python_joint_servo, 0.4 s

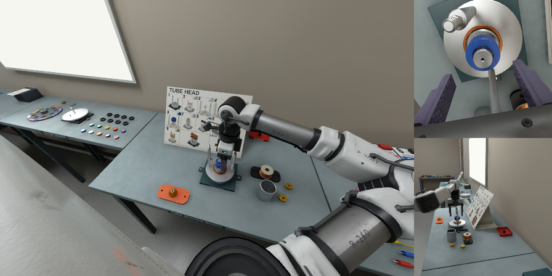R joints 43 102 -77 128 -73 94 -14, 578 137 114, 0 -1 -100, 99 17 0, 72. Torso joints 598. Base. Camera 243 40 545, 65 35 -68, 47 -88 0
arm.servo_j([0.759, 1.772, -1.344, 2.226, -1.274, 1.633, -0.246])
arm.gripper.move(0.072)
torso.move(0.598)
base.move(0.000, 0.000, 0.000)

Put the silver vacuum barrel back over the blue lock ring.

arm.servo_j([1.064, 1.701, -1.300, 2.317, -1.294, 1.684, -0.502])
